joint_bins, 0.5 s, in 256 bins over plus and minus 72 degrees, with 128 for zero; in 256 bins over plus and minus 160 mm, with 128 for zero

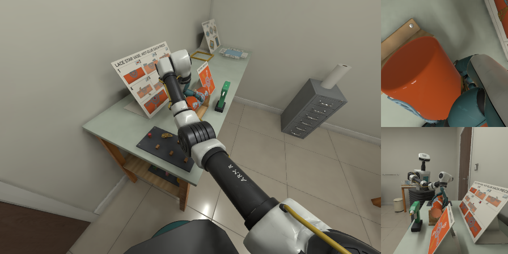R joints 78 -6 48 -18 -108 -59, 658 -258 98, -22 -70 -68, 51 52 -69, 71, tips 15 2 124, 21 86 126, 4 90 125, -13 91 121, -28 92 108. Torso joints 193. Base. Camera 164 -33 502, 62 -27 -74, -34 -94 6

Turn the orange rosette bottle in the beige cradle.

127 128 130 128 126 127 154 128 112 128 128 133 128 128 131 128 128 134 128 128 128 128 128 128 128 128
